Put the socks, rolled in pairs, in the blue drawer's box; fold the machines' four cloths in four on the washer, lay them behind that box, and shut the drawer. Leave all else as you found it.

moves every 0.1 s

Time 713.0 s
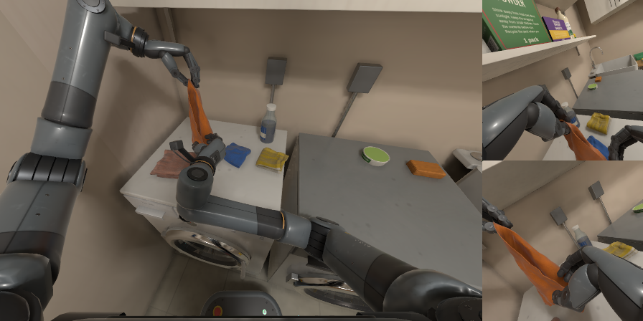C546 R468586353446535577582500558026t517526623i525568625m506568625r486568621e551607283 L464545372541591493418533454000t516462624i524448625m506449625r487453621e406563298 E500546

hold
hold
hold
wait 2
R496500502
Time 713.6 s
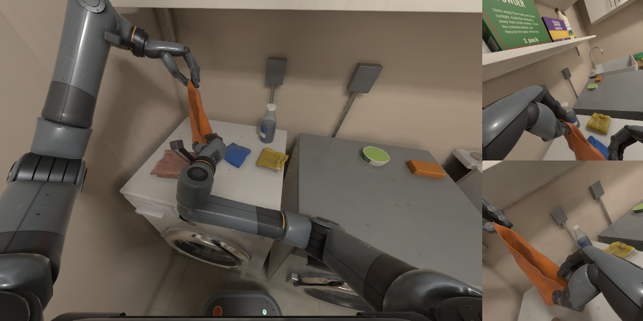C546 R468586353446535576581500558026t517526623i525568625m506568625r486568621e551607283 L464545372541591493418533454000t516462625i524448625m506449625r487453621e405563298 E500546

R492500505
R490500507
R490500508
R490500506
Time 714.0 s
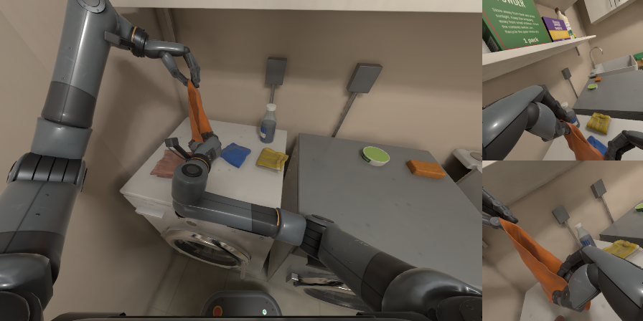C546 R464586356446535576581500558026t517526623i525568625m506568625r486568621e547606284 L464545372541591493418533454000t516462624i524448625m506449625r487453621e405563298 E500546

R491500505
R491500505
R491500505
R494499503
